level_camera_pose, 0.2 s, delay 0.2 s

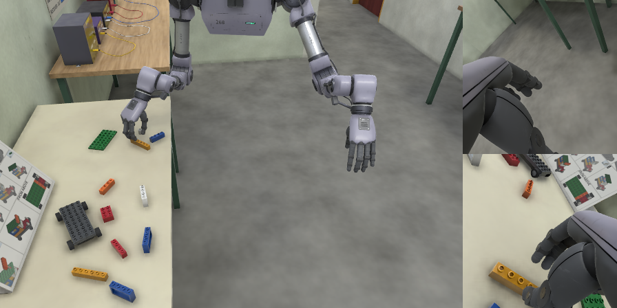R -364 790 1114, -2 100 -4, -57 -4 -82, 32, tips 15 23 124, 23 70 126, 5 70 125, -11 40 66, -27 38 59. L 380 711 878, 0 100 0, 12 0 99, 96, tips 15 12 123, 26 -105 124, 5 -106 125, -16 -106 122, -40 -102 103. Base. Camera 846, 0 62 78, 100 0 0
R409697529498600496443496418032t500500500i500500500m500500500r500500500l500500500 L595678470500600500512500599096t500500500i500500500m500500500r500500500l500500500 B500500500

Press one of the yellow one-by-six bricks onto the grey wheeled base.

R409700529498600496443496418032m500499500
